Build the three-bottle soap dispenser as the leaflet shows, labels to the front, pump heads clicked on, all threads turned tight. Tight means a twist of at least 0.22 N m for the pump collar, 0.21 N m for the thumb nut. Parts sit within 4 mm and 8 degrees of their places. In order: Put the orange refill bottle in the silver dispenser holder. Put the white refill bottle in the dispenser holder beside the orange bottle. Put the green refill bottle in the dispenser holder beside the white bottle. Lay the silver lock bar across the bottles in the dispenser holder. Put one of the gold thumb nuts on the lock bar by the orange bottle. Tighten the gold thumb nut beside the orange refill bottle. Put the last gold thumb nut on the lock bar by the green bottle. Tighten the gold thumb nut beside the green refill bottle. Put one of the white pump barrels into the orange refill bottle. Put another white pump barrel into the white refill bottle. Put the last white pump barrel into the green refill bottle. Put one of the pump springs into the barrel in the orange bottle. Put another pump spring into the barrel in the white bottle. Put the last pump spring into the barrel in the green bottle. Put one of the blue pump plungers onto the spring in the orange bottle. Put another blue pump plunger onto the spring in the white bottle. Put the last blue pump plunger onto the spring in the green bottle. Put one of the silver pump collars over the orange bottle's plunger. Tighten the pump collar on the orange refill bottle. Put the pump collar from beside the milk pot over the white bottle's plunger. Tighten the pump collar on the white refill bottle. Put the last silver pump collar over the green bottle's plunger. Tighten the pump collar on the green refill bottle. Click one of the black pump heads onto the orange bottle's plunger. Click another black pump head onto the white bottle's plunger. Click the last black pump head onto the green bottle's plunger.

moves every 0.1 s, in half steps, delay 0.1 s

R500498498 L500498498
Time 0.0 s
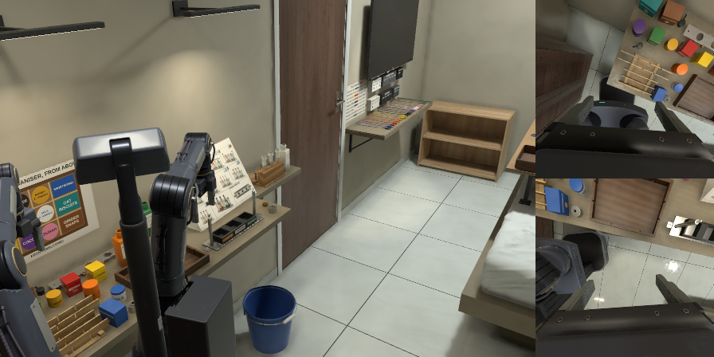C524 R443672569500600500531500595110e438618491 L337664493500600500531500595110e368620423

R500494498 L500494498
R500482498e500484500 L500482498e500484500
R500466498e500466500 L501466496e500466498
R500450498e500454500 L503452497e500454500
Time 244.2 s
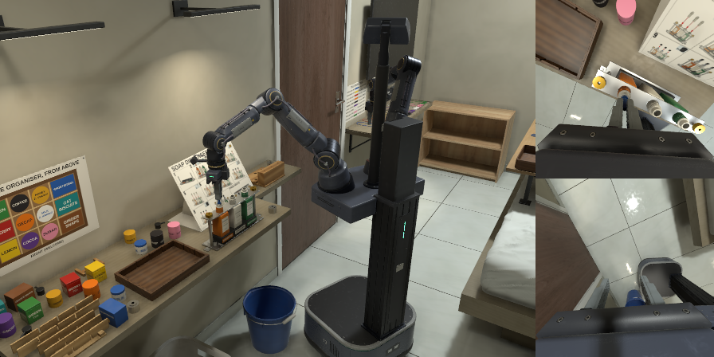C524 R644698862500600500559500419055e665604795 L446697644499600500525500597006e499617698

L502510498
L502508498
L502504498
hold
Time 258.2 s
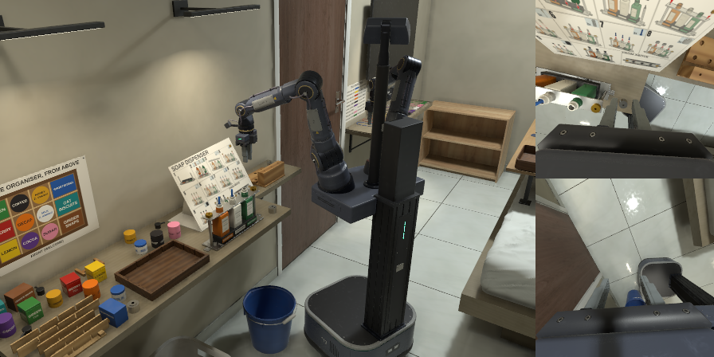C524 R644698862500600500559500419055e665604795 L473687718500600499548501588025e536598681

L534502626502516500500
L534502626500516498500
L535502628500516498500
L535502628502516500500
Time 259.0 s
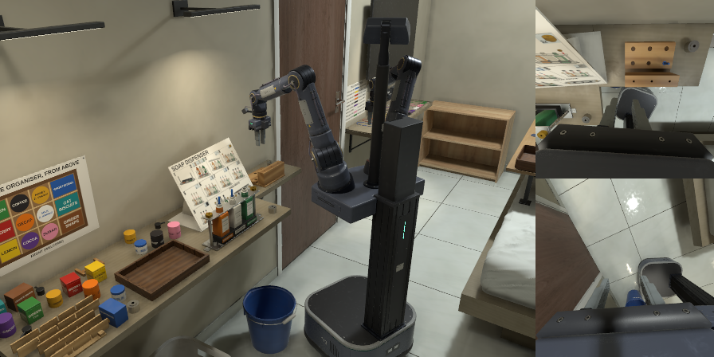C524 R644698862499600500559500419055e665604795 L486688771500600499567501574025e531597713

L534502628502516500500
L533506622502516500500
L530520609500514500500
L524538589500512500500
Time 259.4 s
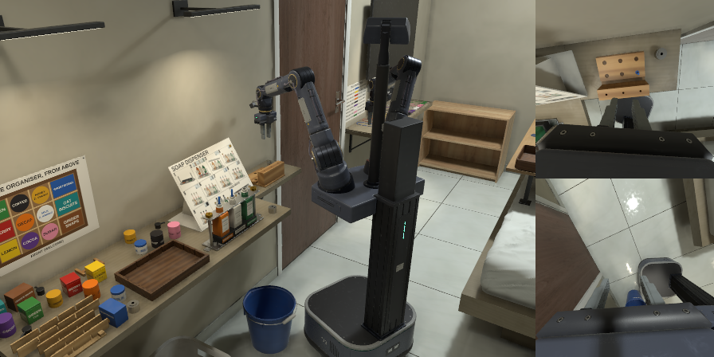C524 R644698862499600500559500419055e665604795 L493689797500600499575501566025e532602732

L514564550
L504582519
L498592500
L499592496
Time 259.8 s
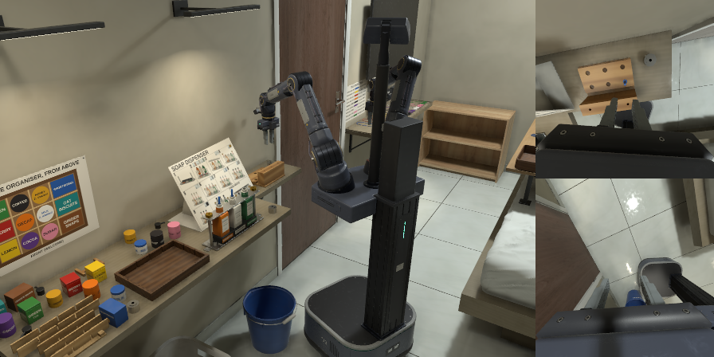C524 R644698862499600500559500419055e665604794 L496703807500600499577501563025e532609745

L499594496502502500500
L498586498
L498566498
L499544496
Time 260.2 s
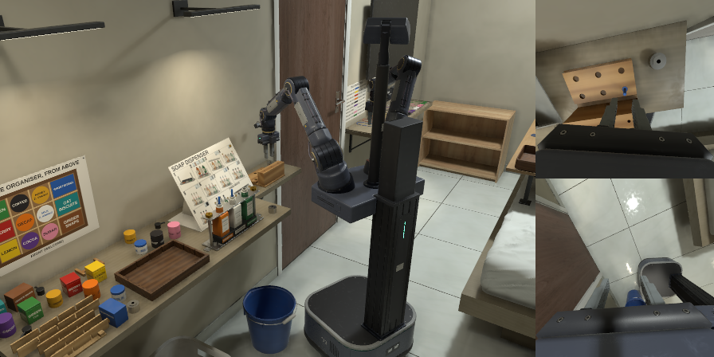C524 R644698862499600500559500419055e665604794 L496722807500600499578501563025e529615752

L501520496
hold
hold
hold
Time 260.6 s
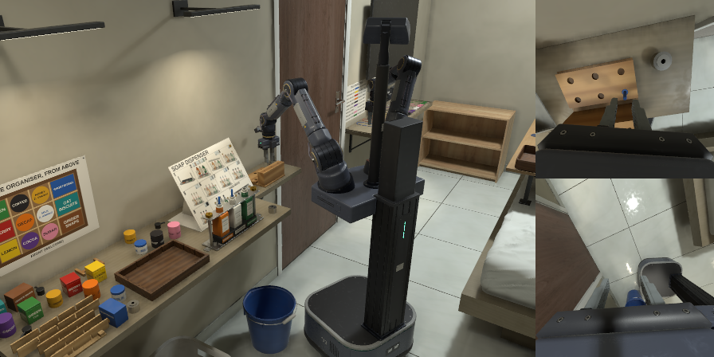C524 R644698862499600500559500419055e665604794 L496726807499600499578501563025e527618754

L498498498
hold
L497498497
L497498497
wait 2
L501518496500498498500
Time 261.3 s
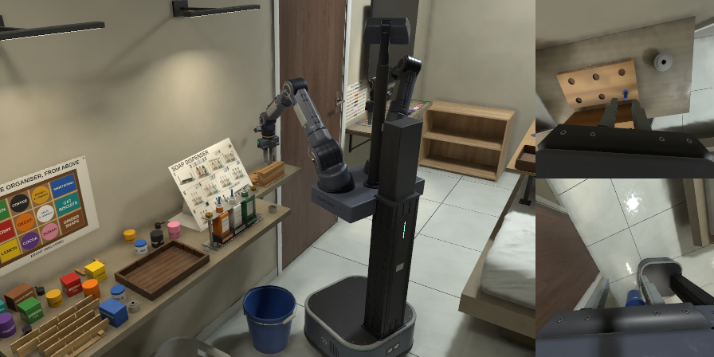C524 R644698862499600500559500419055e665604794 L495726807499600499578501563025e527618754

L503538497
L503550497
L503546497502500500475
L503530497
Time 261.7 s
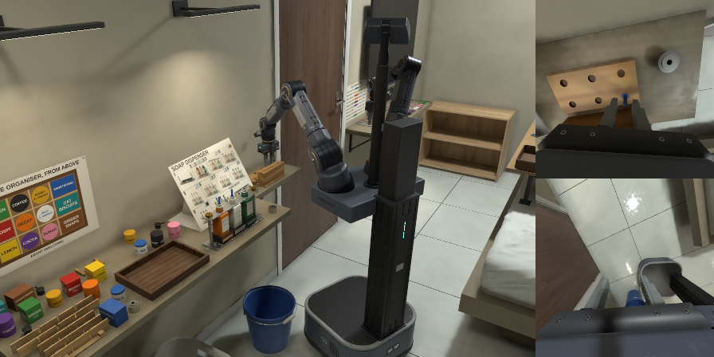C524 R644698862499600500559500419055e665604794 L496733807500600499577500563025e526621757

hold
hold
hold
hold
